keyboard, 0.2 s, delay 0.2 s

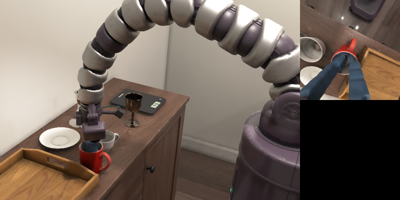R -145 796 1126, 0 100 0, 18 0 -98, 15. Camera 1657, 3 45 89, 100 -6 0

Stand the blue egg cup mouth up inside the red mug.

> r20 s1
